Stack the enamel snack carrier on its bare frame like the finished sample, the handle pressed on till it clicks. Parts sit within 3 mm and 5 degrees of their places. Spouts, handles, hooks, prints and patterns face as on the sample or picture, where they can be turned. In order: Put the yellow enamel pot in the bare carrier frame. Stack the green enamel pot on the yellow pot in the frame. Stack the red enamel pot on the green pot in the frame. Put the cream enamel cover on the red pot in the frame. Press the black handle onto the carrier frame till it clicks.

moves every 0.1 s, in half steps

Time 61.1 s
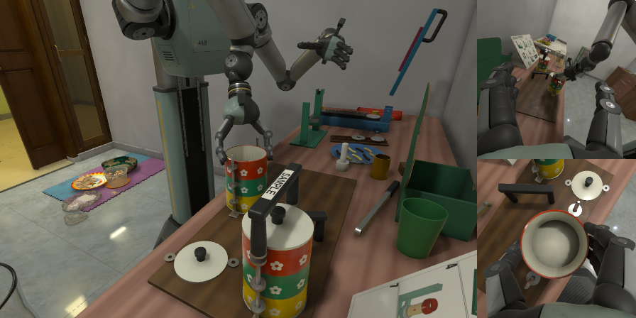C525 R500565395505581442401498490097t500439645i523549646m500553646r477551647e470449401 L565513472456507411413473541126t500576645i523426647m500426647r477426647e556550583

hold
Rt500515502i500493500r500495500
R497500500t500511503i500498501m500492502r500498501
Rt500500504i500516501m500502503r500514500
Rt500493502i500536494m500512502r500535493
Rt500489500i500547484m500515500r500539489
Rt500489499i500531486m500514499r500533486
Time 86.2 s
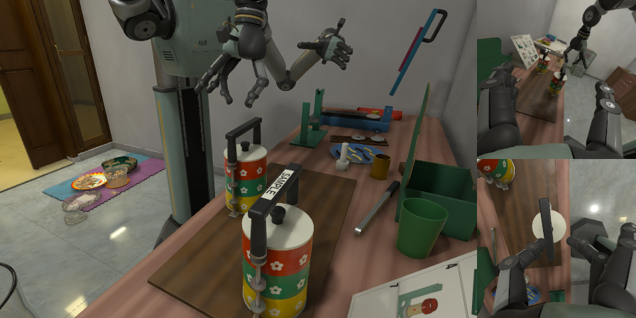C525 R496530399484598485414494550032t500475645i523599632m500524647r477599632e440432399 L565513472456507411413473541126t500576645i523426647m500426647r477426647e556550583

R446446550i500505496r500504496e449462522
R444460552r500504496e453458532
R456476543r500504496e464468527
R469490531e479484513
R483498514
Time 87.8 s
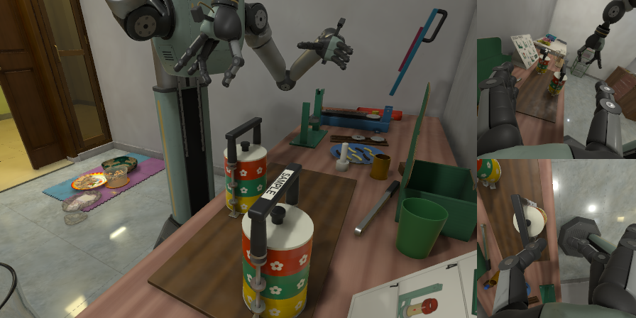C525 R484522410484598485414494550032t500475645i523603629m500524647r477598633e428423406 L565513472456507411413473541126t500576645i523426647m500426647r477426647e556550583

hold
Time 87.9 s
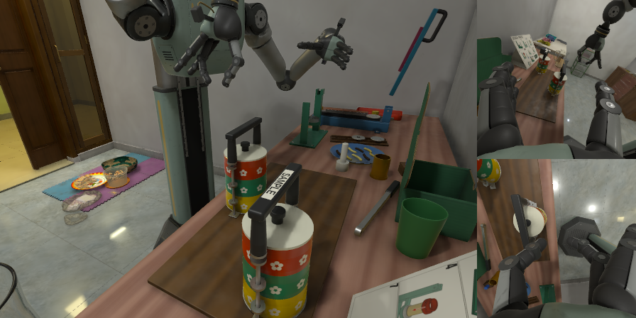C525 R484522410484598485414494550032t500475645i523603629m500524647r477598633e428423406 L565513472456507411413473541126t500576645i523426647m500426647r477426647e556550583

hold
hold
Rr500506494
hold
Rr500504496
Rr500504496
hold
Rr500504496
hold
hold
hold
Rr500504496
hold
hold
hold
Rr500504496
hold
hold
hold
Rr500504496
hold
hold
hold
hold
Rr500504496
hold
hold
hold
Rr500504497
hold
hold
Rr500504496
hold
Rr500504497
Rr500502498
Rr500503497
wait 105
done
